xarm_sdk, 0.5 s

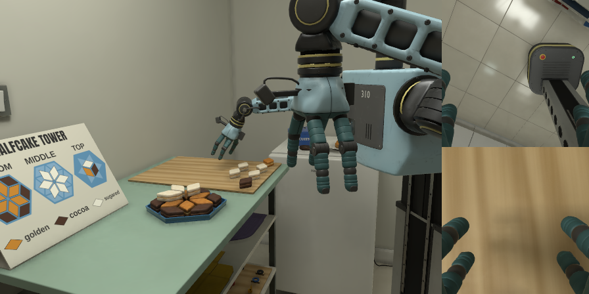R 387 -651 78, 40 -27 -88, -56 -83 0, 81, tips 19 -49 131, 19 49 131, -19 49 131, -19 -49 131. L 359 335 271, 0 0 -100, 0 -100 0, 112, tips 19 66 131, 19 -66 131, -19 -66 131, -19 66 131. Base. Camera 553 822 419, -11 -97 -21, -99 12 -4
right.set_servo_cartesian([387.1, -651.2, 77.7, -180.0, -28.9, -33.8])
right.set_gripper_position(619)
right.move_thumb(18.6, -48.9, 131.2)
right.move_index(18.6, 48.6, 131.5)
right.move_middle(-18.6, 48.9, 130.9)
right.move_ring(-18.6, -48.7, 131.0)
left.set_servo_cartesian([359.4, 335.4, 271.1, -179.8, 0.1, 0.0])
left.set_gripper_position(850)
left.move_thumb(18.6, 66.1, 131.0)
left.move_index(18.6, -66.1, 131.0)
left.move_middle(-18.6, -66.1, 131.0)
left.move_ring(-18.6, 66.1, 131.0)
base.move(0.0, 0.0, 0.0)

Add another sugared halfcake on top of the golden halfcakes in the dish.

right.set_servo_cartesian([387.3, -648.0, 79.9, -180.2, -29.1, -33.7])
right.set_gripper_position(620)
right.move_thumb(18.6, -48.7, 131.1)
right.move_index(18.6, 48.6, 131.4)
right.move_middle(-18.6, 49.1, 130.9)
right.move_ring(-18.6, -48.8, 130.9)
left.set_servo_cartesian([359.7, 339.0, 269.9, -180.1, 0.1, 0.0])
base.move(-15.2, 117.5, -0.1)
